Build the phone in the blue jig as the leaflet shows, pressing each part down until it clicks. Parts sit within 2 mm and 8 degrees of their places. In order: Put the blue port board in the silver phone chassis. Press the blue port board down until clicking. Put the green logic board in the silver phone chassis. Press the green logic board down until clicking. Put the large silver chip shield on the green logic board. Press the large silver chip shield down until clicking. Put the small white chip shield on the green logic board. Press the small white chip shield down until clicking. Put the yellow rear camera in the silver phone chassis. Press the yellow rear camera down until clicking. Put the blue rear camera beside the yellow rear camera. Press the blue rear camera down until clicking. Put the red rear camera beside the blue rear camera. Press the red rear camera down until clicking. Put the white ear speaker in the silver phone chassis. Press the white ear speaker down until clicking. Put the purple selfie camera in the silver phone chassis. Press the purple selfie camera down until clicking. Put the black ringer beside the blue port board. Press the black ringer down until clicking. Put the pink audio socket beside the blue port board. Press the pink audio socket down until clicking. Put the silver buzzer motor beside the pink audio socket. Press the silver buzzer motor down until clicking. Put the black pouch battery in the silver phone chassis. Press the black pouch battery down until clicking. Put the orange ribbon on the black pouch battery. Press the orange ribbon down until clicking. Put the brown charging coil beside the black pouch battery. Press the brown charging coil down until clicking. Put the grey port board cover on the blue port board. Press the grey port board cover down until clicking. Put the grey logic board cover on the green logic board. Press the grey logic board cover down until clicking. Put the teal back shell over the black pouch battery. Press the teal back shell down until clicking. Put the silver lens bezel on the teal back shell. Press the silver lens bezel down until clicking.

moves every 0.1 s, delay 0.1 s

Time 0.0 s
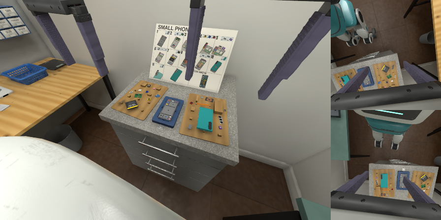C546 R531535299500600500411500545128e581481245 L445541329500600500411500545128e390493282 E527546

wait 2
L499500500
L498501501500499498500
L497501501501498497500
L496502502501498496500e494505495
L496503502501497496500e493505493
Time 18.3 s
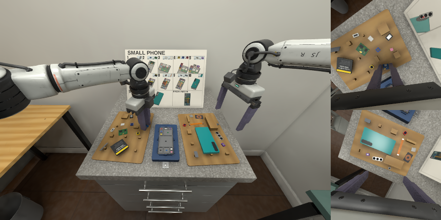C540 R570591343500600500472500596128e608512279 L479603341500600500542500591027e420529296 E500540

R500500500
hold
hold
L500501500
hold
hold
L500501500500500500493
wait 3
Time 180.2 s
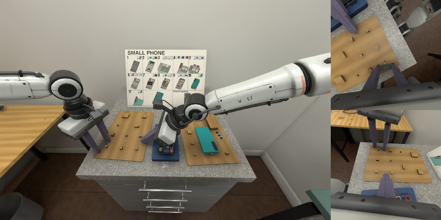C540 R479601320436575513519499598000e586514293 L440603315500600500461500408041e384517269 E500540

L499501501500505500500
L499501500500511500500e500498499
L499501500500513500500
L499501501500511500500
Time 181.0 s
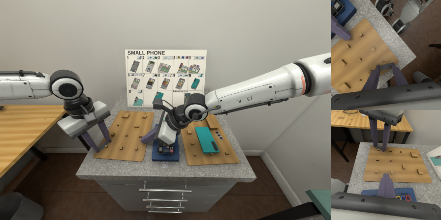C540 R479601320436575513519499598000e586514293 L440603316500600500444500417041e384517269 E500540

L503501505
L502501503500501500500
L501501502500506500500
L499501501500512500500
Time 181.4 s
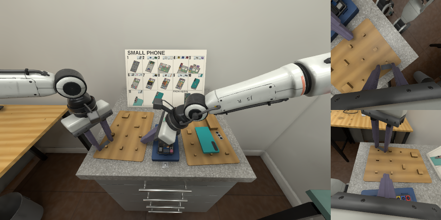C540 R479601320436575513519499598000e586514293 L441603317500600500442500419041e386516271 E500540

L499501500500515500500
L499501500500515500500
L499501500500515500500
L499501501500514500500e500498499
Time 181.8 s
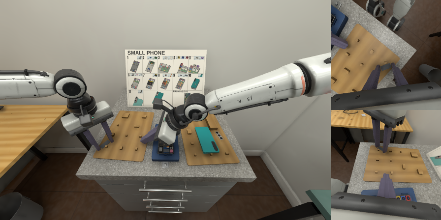C540 R479601320436575513519499598000e586514293 L441603317500600500425500433041e385517271 E500540

L500501502500508500500
L502501503
L505501504
L507501505
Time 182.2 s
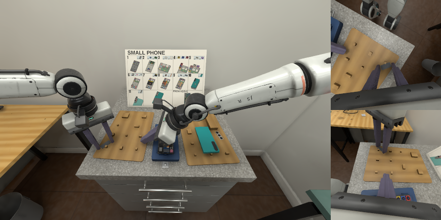C540 R479601320436575513519499598000e586514293 L442603318500600501419500441042e386517271 E500540

L506501505
L503501504500502500500
L501501502500508500500
L500501501500514500500
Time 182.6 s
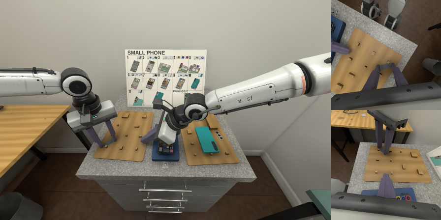C540 R479601320436575513519499598000e586514293 L444603319500600501417500444041e388517273 E500540

L499501500500517500500
L499501500499518500500
L499501500499518500500
L499501501500518500500
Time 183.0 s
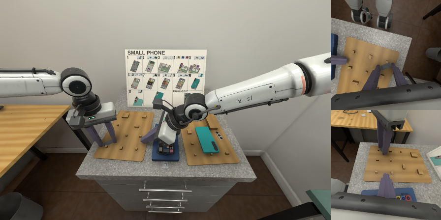C540 R479601320436575513519499598000e586514293 L444603319500600500406500467042e387518273 E500540

L499501501500518500500e499499499
L499501500500518500500
L500501501500518500500
L499501501500516500500
